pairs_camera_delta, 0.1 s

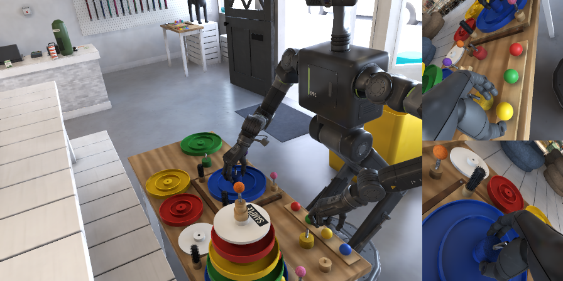R 103 148 1339, 10 87 48, -86 32 -41, 43, tips 15 17 125, 24 75 125, 6 76 126, -10 43 56, -22 42 51. L 379 275 1055, 11 87 48, 89 13 -43, 47, tips 15 -16 124, 24 -77 126, 6 -78 125, -10 -40 66, -22 -39 60. Base. Camera 845, -10 -87 -48

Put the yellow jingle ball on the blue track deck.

R: position x=+0 y=+0 z=+1 rotation rx=-3.1 ry=-26.1 rz=-14.8 grip=+5 thumb thumb_x=+0 thumb_y=-2 thumb_z=+0 index index_x=+0 index_y=+3 index_z=+0 middle middle_x=+0 middle_y=+3 middle_z=+0 ring ring_x=+0 ring_y=+0 ring_z=+0 little little_x=+0 little_y=+0 little_z=+0 | L: position x=+0 y=+0 z=+0 rotation rx=+0.0 ry=+0.0 rz=-0.1 grip=+1 thumb thumb_x=+0 thumb_y=+0 thumb_z=+0 index index_x=+0 index_y=-1 index_z=+0 middle middle_x=+0 middle_y=+0 middle_z=+0 ring ring_x=+0 ring_y=+0 ring_z=+0 little little_x=+0 little_y=+0 little_z=+0 | base forward=+0 left=+0 turn_left=+0.0
